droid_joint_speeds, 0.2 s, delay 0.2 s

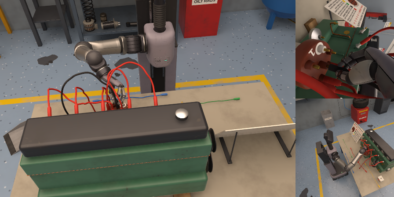R joints 124 71 83 94 -68 -59 -64, 554 -257 291, 66 -14 -73, 27 96 5, 7, tips 14 35 103, 20 54 105, 5 55 106, -9 34 51. Torso joints 582. Base. Camera 1331 -174 1102, -69 5 -72, 11 99 -4

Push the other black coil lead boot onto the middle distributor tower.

[-0.02, 0.03, -0.01, 0.04, -0.01, 0.03, 0.00, 1.00, 0.000, 0.000, 0.000, 0.000, 0.000, 0.000, 0.000, 0.000, 0.000, 0.000, 0.004, -0.005, 0.000, 0.000, 0.000, 0.00]
